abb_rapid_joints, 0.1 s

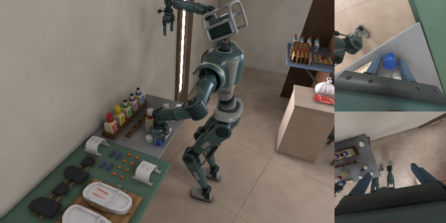R joints 141 27 -128 64 -46 102 -153, 505 -237 463, 0 0 -100, 0 -100 0, 110. L joints 73 101 -108 122 -108 59 -19, 245 448 22, 0 1 -100, 69 72 0, 48. Torso joints 409. Base. Camera -225 1368 985, 34 -74 -58, -91 -42 1
T_ROB_R: MoveAbsJ [141.1,26.7,-128.1,64.2,-46.5,101.5,-153.5], vmax, fine, tool0;
T_ROB_R: g_MoveTo 110.0;
T_ROB_L: MoveAbsJ [72.6,101.3,-108.2,121.9,-107.7,58.8,-18.7], vmax, fine, tool0;
T_ROB_L: g_MoveTo 48.4;
Set_torso [409.1];
Set_base [0.0,0.0,0.0];

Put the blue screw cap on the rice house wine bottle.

T_ROB_L: g_MoveTo 8.4;
Set_base [0.1,0.0,0.0];
